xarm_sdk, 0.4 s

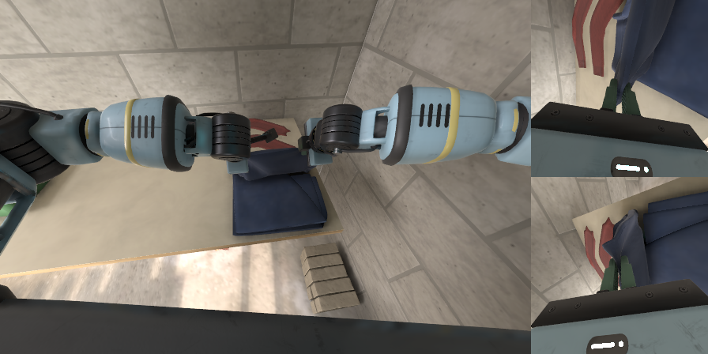R 610 -96 170, 63 12 -77, -75 -13 -64, 7. L 573 101 170, 64 11 -76, -75 -15 -65, 10. Base. Head 3 49. Camera 188 4 519, 66 3 -75, 5 -100 0
right.set_servo_cartesian([610.4, -95.9, 170.0, -140.0, 0.6, -79.8])
right.set_gripper_position(56)
left.set_servo_cartesian([572.7, 101.3, 170.1, -139.8, -0.5, -79.2])
left.set_gripper_position(78)
base.move(0.0, 0.0, 0.0)
head.move(2.9, 48.7)

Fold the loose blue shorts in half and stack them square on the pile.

right.set_servo_cartesian([603.9, -97.6, 168.2, -139.8, 0.2, -80.1])
right.set_gripper_position(46)
left.set_servo_cartesian([566.4, 100.7, 167.8, -139.8, -0.3, -79.1])
left.set_gripper_position(44)
base.move(0.1, 0.1, 0.0)
head.move(2.8, 48.7)
